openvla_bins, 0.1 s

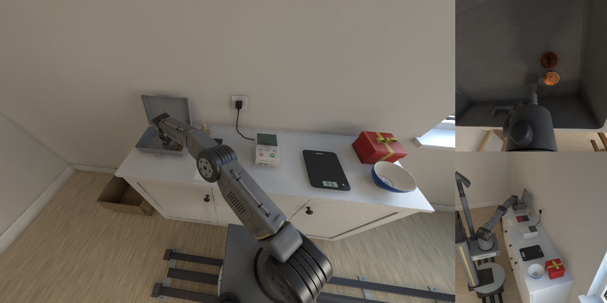R -301 -13 822, -10 56 83, 99 17 0, 0. Base. Head 8 50. Camera 628, 0 -64 -77

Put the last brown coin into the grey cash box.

128 128 128 128 128 128 0 128 128 128 128 128
